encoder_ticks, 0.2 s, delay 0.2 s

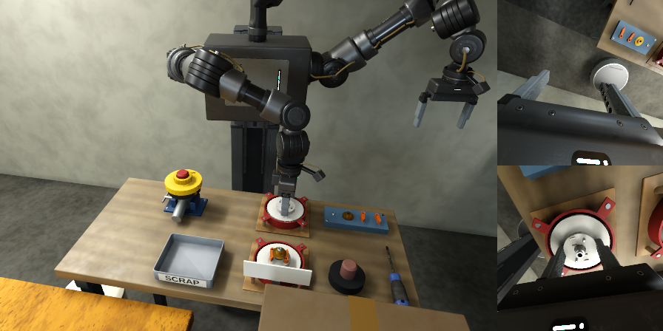R joints 106 -18 -115 82 -62 20 -70, 460 104 910, 0 0 -100, 99 -16 0, 57. L joints -3 131 7 113 -73 38 122, 363 519 1147, 0 0 -100, 0 -100 0, 110. Torso joints 713. Base. Camera 1214 10 1552, -83 -2 -56, -4 100 2
3257,1841,737,2977,1344,2270,1254,57,2012,3543,2126,3332,1214,2486,3441,110,713,0,0,2048

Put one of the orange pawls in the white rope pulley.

3263,1843,742,2982,1341,2273,1257,70,2012,3543,2125,3332,1214,2486,3441,110,713,0,0,2048
